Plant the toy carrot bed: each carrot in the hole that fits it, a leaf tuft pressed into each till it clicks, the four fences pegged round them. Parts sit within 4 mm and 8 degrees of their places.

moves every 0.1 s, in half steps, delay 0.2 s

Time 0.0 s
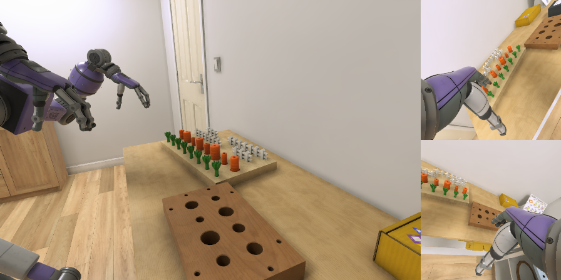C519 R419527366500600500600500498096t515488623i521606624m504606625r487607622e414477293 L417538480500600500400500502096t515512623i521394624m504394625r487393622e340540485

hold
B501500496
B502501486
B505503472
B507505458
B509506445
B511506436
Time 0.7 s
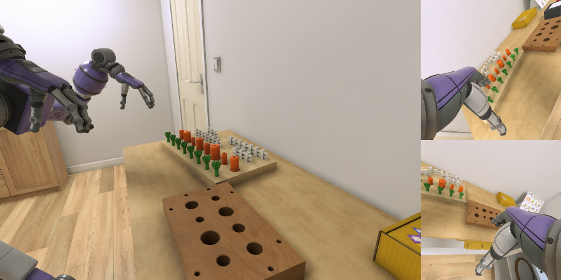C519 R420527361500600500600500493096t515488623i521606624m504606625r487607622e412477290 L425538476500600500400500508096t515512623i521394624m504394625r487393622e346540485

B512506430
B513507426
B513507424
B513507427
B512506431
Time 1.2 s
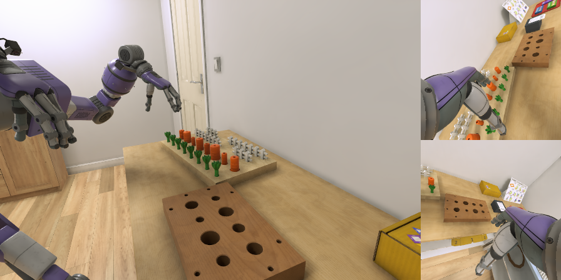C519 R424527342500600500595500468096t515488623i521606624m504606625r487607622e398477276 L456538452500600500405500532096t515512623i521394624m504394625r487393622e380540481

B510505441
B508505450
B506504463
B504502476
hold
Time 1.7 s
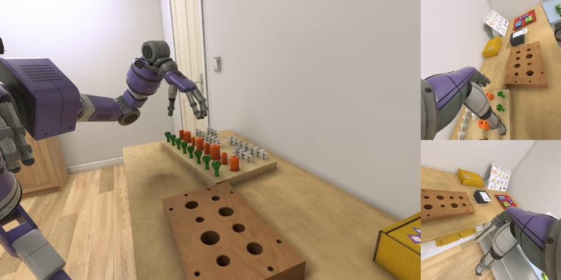C519 R422527324500600500585500448096t515488623i521606624m504606625r487607622e382477265 L479538424500600500415500552096t515512623i521394624m504394625r487393622e413540469

hold
hold
hold
hold
hold
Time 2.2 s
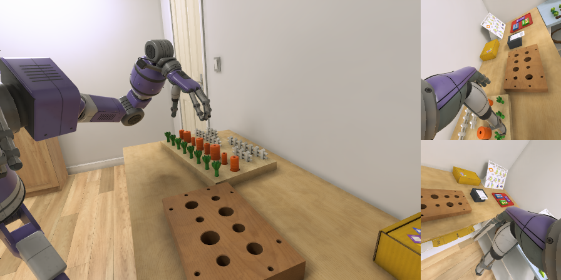C519 R422527322500600500584500445096t515488623i521606624m504606625r487607622e379477263 L481538420500600500416500555096t515512623i521394624m504394625r487393622e418540466

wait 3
Li501500500r500508501
Li502500500m501500500r500538496
Lm502500500r502563471
Li502500500r502554450
Lr503529453
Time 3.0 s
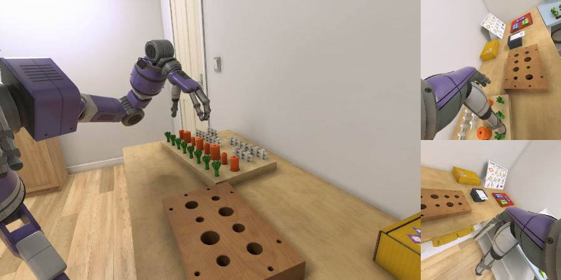C519 R422527322500600500584500445096t515488623i521606624m504606625r487607622e379477264 L481538420500600500416500555096t515512623i522395624m504394625r487406623e418540466

Lr501505472
hold
Lr500499495
Lr500500498 E500495
E500478
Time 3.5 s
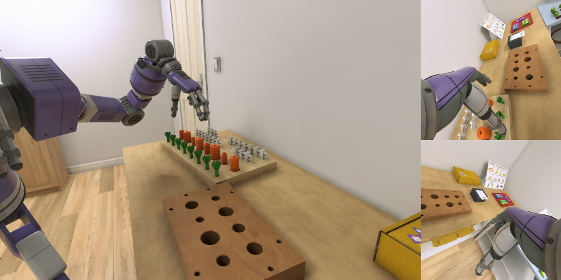C519 R422527322500600500584500445096t515488623i521606624m504606625r487607622e379477264 L481538420500600500416500555096t515512623i524395624m506394625r490460568e418540466

E500453
E500424
E525421
E574444
E622472
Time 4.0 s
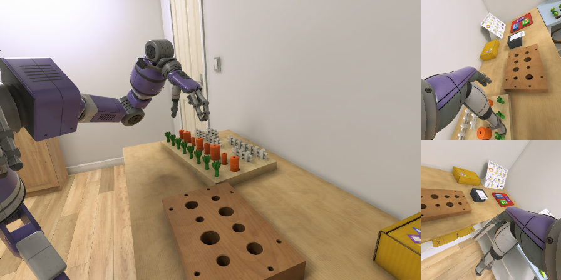C519 R422527322500600500584500445096t515488623i521606624m504606625r487607622e379477264 L481538420500600500416500555096t515512623i524395624m506394625r490460566e418540466

E653490
E667497
E643525
E591573
E544608
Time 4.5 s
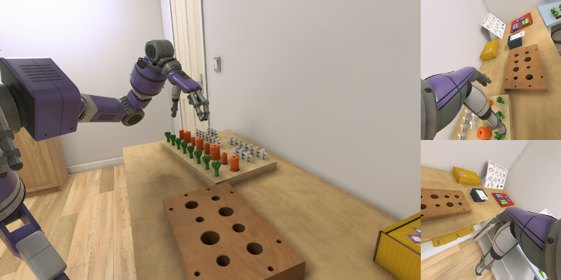C519 R422527322500600500584500445096t515488623i521606624m504606625r487607622e379477264 L481538420500600500416500555096t515512623i524395624m506394625r490460566e418540466

E515617
E504602
E501576
E500546
hold
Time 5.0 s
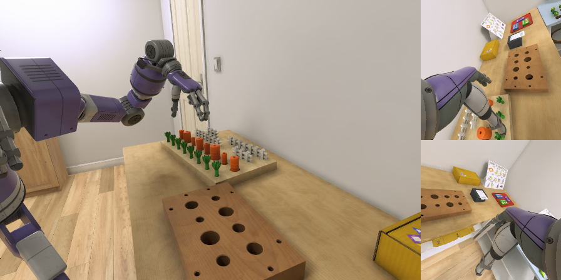C519 R422527322500600500584500445096t515488623i521606624m504606625r487607622e379477264 L481538420500600500416500555096t515512623i524395624m506394625r490460566e418540466

hold
hold
hold
hold
hold
L517514503500502500500t500498501i500505501m500502500
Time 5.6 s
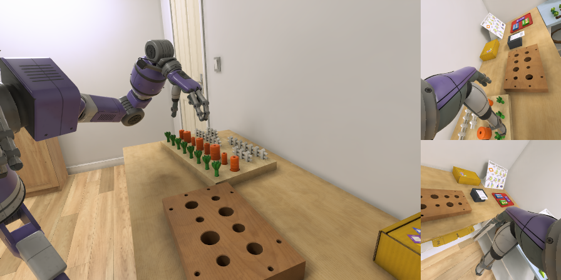C519 R422527322500600500584500445096t515488623i521606624m504606625r487607622e379477264 L481538420500600500416500555096t515512623i524395624m506394625r490460566e418540466

L538532507500506500500t500493501i500511501m500508500
L560550509500508500500t500489501i500514501m500512500
L577564512500510500500t500488501i500512500m500512500
L589574515500512500500t500488500i500511500m500512500
L597580514501514498500t500488500i500511500m500512500
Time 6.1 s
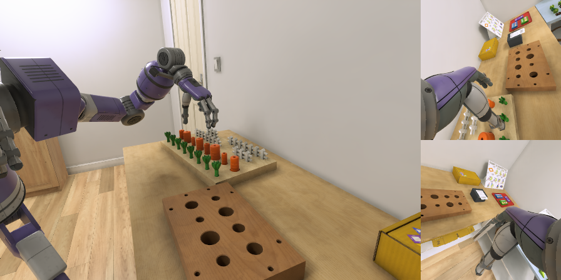C519 R422527322500600500584500445096t515488623i521606624m504606625r487607622e379477264 L488544421500600500418500558087t515506624i524405626m506401625r490460566e419540465

L594578515499512497500t500488500i500511500m500512500
L582568512499510497500t500488500i500504500m500512500
L560550509499508497500t500496500i500505500m500505500
L541534506501506498500t500497500m500504500
L521518504t500497500
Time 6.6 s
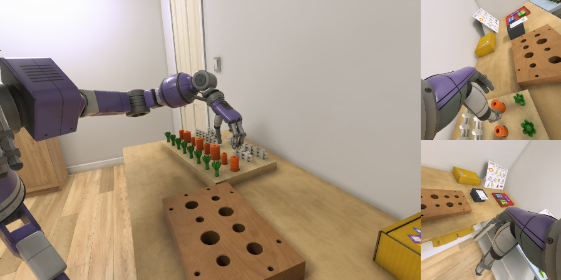C519 R422527322500600500584500445096t515488623i521606624m504606625r487607622e379477264 L513565425499600500426499567049t515486625i524421626m506421625r490460566e427533463

Lt500489499i499505499m500506499r500500499
Lt500499500i500501500m501501500r501500500
Lt500501500i500499500r500500501
Lt500503500r500500501
Lt500501500i500499500m500499500
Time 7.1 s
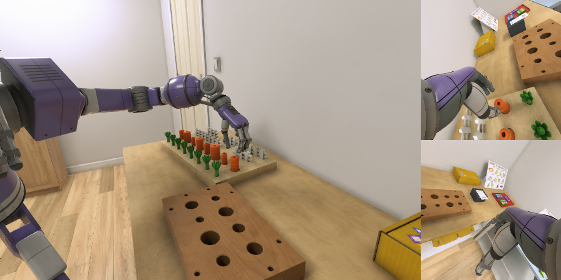C519 R422527322500600500584500445096t515488623i521606624m504606625r487607622e379477264 L517568426500600500427500569039t515480624i523426625m506426625r490460566e431529462

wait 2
L500514500
L500530500
L500542500498500499500
L500544500t500497500i500503500m500503500
L500540500t500495500i500505500m500505500
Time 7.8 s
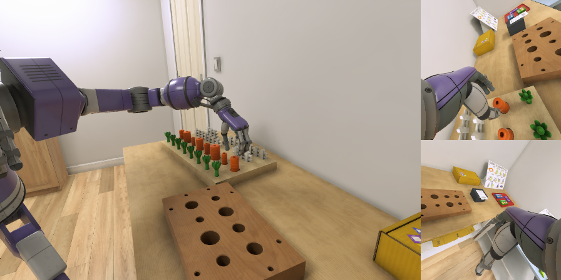C519 R422527322500600500584500445096t515488623i521606624m504606625r487607622e379477264 L517571426500600500427500569043t515482624i524424625m507424625r490460567e431530462

L500532500t500495500i500505500
L500516500t500496500i500505500m500505500
Lt500496500i500505500m500505500
L500500500t500496500i500505500m500505500
Lt500496500i500505500m500505500
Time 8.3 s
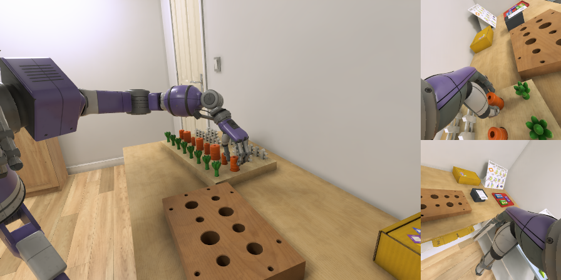C519 R422527322500600500584500445096t515488623i521606624m504606625r487607622e379477264 L517580426500600499427500569033t515477624i524430625m506429625r490460567e430532462

Lt500496500i500505500m500505500
Lt499500500i500501500m500501500
Lt500494499i500502499m500502499r500500499
Lt501488497i499504498m500504498r500500497
L500498500t502484496i499506498m499506497
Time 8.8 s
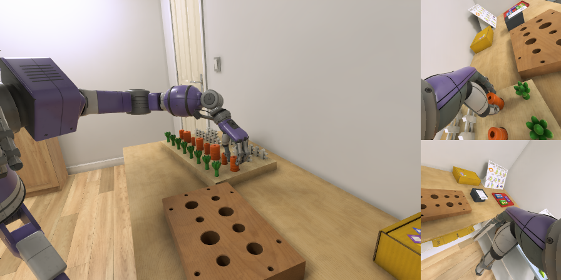C519 R422527322500600500584500445096t515488623i521606624m504606625r487607622e379477264 L517580426500600499427501569025t515475625i524435626m507435626r490460567e430532462

L500480500r500500497
L500460496i499508498m499508497r500500497
L500450469500502500500t501486496r500500497
L501454437500506500500m500507498r500500497
L503468403500508500500r500500497
